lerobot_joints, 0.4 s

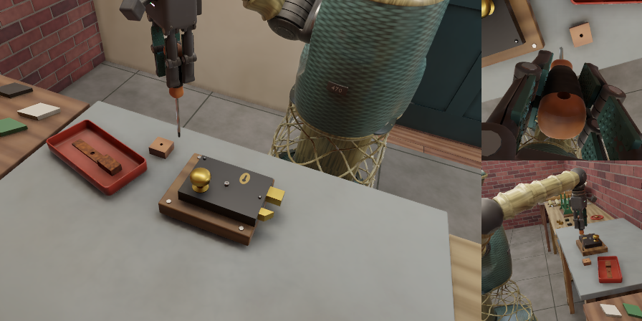R joints 138 44 63 102 -56 -92 -104, 672 -210 213, 0 1 -100, -43 -90 -1, 30. Torso joints 433. Camera 1107 142 540, -65 -30 -70, -49 87 8
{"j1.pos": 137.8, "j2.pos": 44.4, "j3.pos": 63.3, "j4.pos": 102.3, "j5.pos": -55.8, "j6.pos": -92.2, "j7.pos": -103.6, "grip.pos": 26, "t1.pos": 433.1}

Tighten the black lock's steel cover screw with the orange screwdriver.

{"j1.pos": 130.3, "j2.pos": 34.5, "j3.pos": 73.2, "j4.pos": 95.7, "j5.pos": -56.8, "j6.pos": -94.3, "j7.pos": -142.0, "grip.pos": 0, "t1.pos": 434.2}
